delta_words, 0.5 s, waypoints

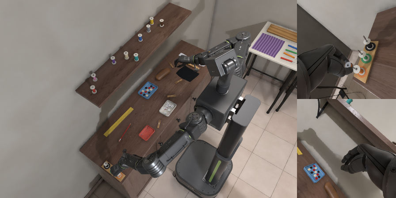R 115 1323 1156, -47 87 15, -83 -50 26, 4, tips 12 31 105, 20 47 105, 5 48 105, -9 34 56, -18 33 50. L -315 1573 489, 0 100 0, 95 0 31, 7, tips 13 -26 105, 14 -54 105, 6 -38 53, -9 -36 47, -18 -35 43. Base. Camera 1903, -6 83 55, 100 7 0

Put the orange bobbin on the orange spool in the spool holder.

R right 0 open 1t500500499i501500501m500500500r500500500l500500500 L right 1 down 32 away 2 tipaway 0 close 7t501488496i501511497m500500501r500500500l500500500 B500500500
